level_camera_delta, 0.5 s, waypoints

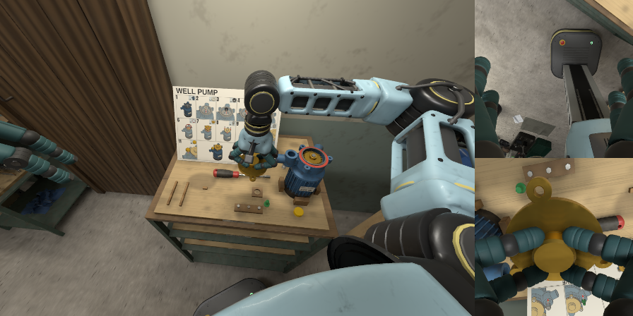R 45 388 314, -1 100 1, -97 -1 25, 13, tips 19 -14 108, 19 14 108, -19 13 108, -19 -13 108. L -305 189 123, 0 100 0, 91 0 41, 112, tips 19 66 131, 19 -66 131, -19 -66 131, -19 66 131. Base. Head -24 49. Camera 1395, 0 75 66, 100 0 0

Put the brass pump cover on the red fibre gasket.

R644469527499555500487t500509493i500486489m500488490r500512491 L500500500 B500500500
